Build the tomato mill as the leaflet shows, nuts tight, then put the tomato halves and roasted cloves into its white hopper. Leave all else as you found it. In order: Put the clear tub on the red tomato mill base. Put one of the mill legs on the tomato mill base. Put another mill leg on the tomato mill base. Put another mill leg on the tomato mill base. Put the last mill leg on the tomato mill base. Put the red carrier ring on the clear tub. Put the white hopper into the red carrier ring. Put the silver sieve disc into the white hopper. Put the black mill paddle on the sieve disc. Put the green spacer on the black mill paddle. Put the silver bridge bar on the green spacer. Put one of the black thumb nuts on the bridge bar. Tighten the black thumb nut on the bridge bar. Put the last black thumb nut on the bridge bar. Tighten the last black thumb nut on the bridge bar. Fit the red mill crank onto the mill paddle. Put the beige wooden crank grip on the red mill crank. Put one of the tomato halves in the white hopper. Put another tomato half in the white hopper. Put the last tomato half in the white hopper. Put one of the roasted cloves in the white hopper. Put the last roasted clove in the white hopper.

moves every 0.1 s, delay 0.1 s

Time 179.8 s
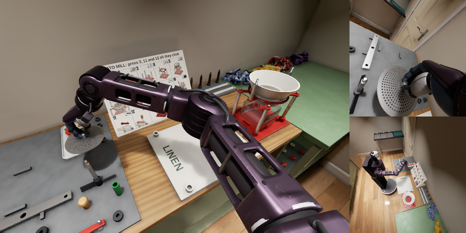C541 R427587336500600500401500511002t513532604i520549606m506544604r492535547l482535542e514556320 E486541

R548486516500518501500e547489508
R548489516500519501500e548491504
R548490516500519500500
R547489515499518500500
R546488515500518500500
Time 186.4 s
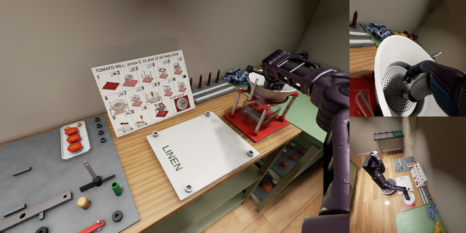C541 R592593395507600504571492570027t513520604i520560605m505561604r491534551l482534545e575545308 E486541

Ri500499500m500498501r501499503l501498503
Rm500498500l501499502
Ri500499500r500499503l501499502
hold
Rl500500501
Rr500500501
R499497498
R499487498l500501501
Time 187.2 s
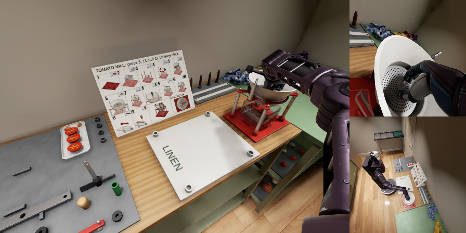C541 R592592395507600504571492570026t513520604i520559606m505559605r492533555l482532549e575545308 E486541

R498475498t500498500i500502500m500501500
R492463495500498500500e501482496
R485455492500496500500i500501500e503476492
R479453488499493500500
R475454486499492500500
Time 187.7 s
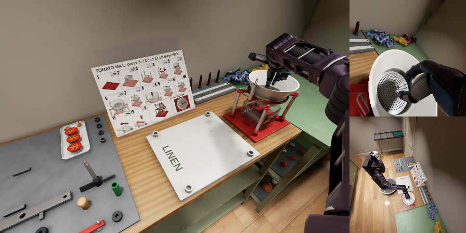C541 R589578393507600504569492572029t513518604i520560606m505560605r492533555l482533550e575538306 E486541

R470459484499490500500
R464467482500488500500e508482487
R457481478499486500500e509485486
R453495475499485501500e511493487
R451504475498484501500e510498489
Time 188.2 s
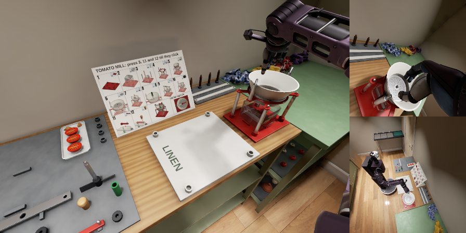C541 R569560383507600505551493586029t512518604i520560606m505560605r492533555l482533550e581528298 E486541

R451508476498484501500e507500493
R451510476499484501500e504501497
R451510476499484501500e502501499
R450510475499484500500e499499501
R451510476498484500500e496499503
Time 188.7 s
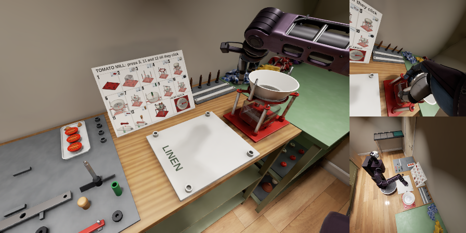C541 R544564371505600505524494597029t513518604i520560606m505560605r492533555l482533550e582528296 E486541

R450511476498484501500e493498505
R451511476498484501500e492498506
R451511476499484501500e490497508
R451510476499484501500e487496509
R451510475499484501500e485496510
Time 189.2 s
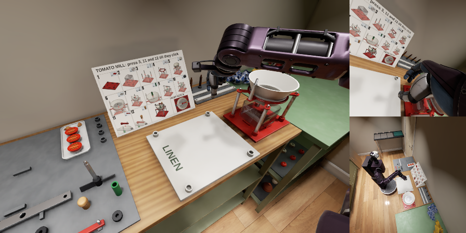C541 R518570358503600504495496600029t513518604i520560606m505560605r492533555l482533550e577525300 E486541

R451510476499484501500e482497512
R452510476499484500500e479496513
R452510476499484500500e476496513
R452510476499484501500e475497513
R452510476499484501500e472498513
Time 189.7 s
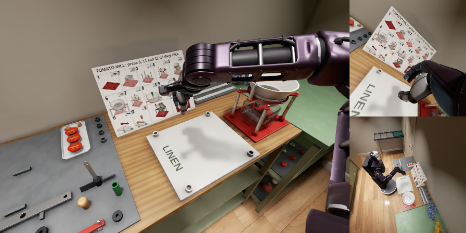C541 R493575346502600504466497594029t513518604i520560606m505560605r492533555l482533550e564523307 E486541

R452510476499484500500e471503515
R452510476499484500500
R452510476499484501500
R453509476499484501500
R452509476499484501500e463503509
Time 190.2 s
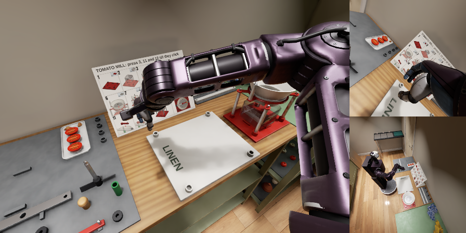C541 R468581333501600502440499580029t513518604i520560606m505560605r492533555l482533550e546525314 E486541

R452510476499484501500e461503507
R452510476499485500500
R452510476499485500500
R453509477500485501500
R456510478500485501500
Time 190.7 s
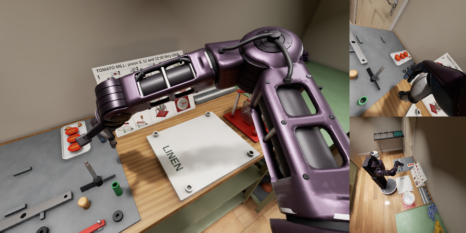C541 R443586321501600501420500560029t513518604i520560606m505560605r492533555l482533550e525528317 E486541

R468511483499489501500e472509499
R480512489499493501500
R491508495
R497503498
hold
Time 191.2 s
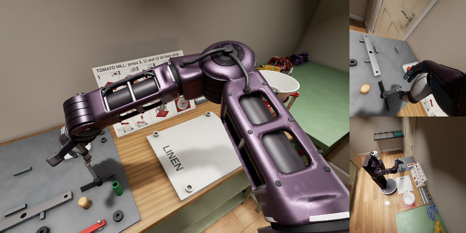C541 R430591315500600500412500548029t513518604i520560606m505560605r492533555l482533550e516532317 E486541

hold
R500500499
hold
R501501500
hold
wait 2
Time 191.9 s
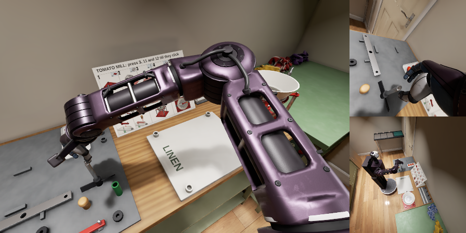C541 R431592315500600500412500548029t513518604i520560606m505560605r492533555l482533550e516532317 E486541

R499510499
R500521499
R500528499
R500530499
R500526499
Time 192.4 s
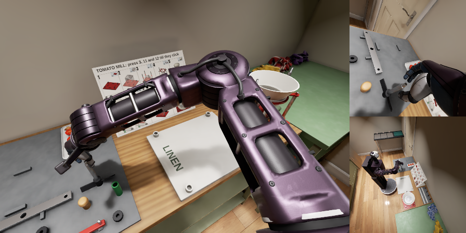C541 R431599315500600500412500548029t513518604i520560606m505560605r492533555l482533550e515537318 E486541

R499519499e496510501
R499511499
hold
R500501499
hold
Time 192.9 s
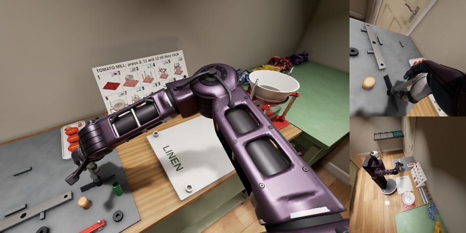C541 R431608315500600500412500548029t513518604i520560606m505560605r492533555l482533550e514542319 E486541

Rt500505500i500494500m500495500
hold
Rt500505500i500494500
Rt500504500i500494500m500495500
Rt500504500i500494500m500495500
Ri500494500
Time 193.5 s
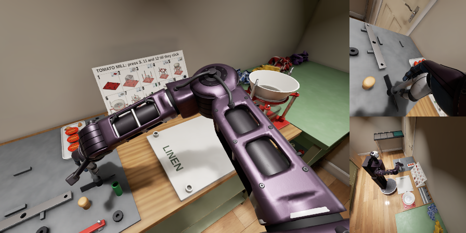C541 R431608315500600500412500548016t513524604i520552606m505554605r492533555l482533550e514542319 E486541

Rt500504500i500493499m500495500
Rt500504500i500493499m500495500
Rt500504500i500494500m500495500
Rt500499500i500501500m500495500
Rt500504499i499498499m500499499
